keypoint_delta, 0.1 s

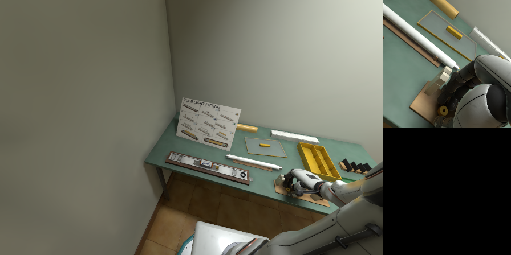R 523 723 313, 0 100 1, 21 -1 98, 21, tips 22 45 176, 34 88 178, 9 87 178, -14 57 94, -30 55 85. Base. Camera 752, 0 67 75, 100 0 0

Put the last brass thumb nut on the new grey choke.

R499501500502500505500500496t500501500i500499500m500499500r500500500l500500500 B500500500
